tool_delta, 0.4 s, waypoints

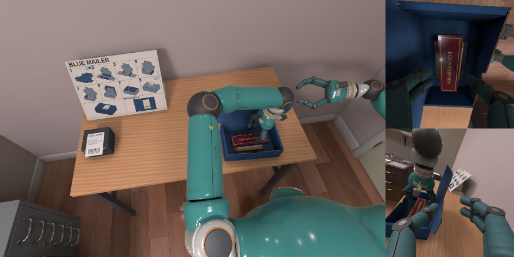R 395 637 536, -98 17 11, 3 -41 91, 39, tips 0 -29 146, 12 27 147, -12 28 146. L 230 779 444, -19 98 -1, 7 0 -100, 63, tips 0 40 146, 12 -40 146, -12 -39 147. Base. Camera 880, -4 85 52, 100 5 0

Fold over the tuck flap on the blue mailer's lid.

R500500500500500500501t500500500i500500500m500500501 L498500491500500500501t500501500i500500500m500499500 B500500500
